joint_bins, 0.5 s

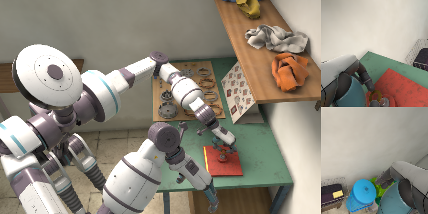R joints 108 14 -58 105 52 -114 70, 687 100 458, 0 0 -100, 100 0 0, 119, tips 21 -14 152, 30 130 154, 6 130 155. L joints -19 71 29 120 41 -54 50, 545 574 82, 6 0 -100, -94 -33 -6, 12, tips 24 -34 133, 26 -78 136, 9 -55 84. Torso joints 474. Base. Camera 959 -336 1351, -50 52 -69, 75 66 -4

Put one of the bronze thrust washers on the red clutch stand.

128 128 128 128 128 128 128 255 128 128 128 128 128 128 128 128 128 131 129 121 127 124 130 132 18 128 128 128 128 128 128 128 128 128 128 128 128 128
